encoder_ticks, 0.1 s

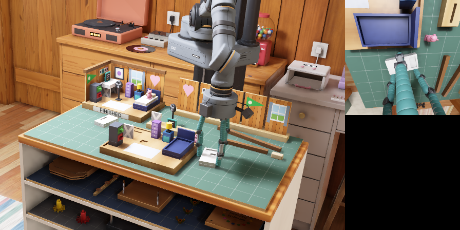R joints -55 2 58 81 -12 48 65, 415 481 30, 0 0 -100, -42 -91 0, 69. Torso joints 836. Base. Camera 1374 1336 681, -62 -68 -38, -76 65 7
1422,2071,2704,2971,1907,2594,2790,69,836,0,0,2048

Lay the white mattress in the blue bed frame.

1422,2071,2697,2974,1905,2599,2789,63,836,0,0,2048
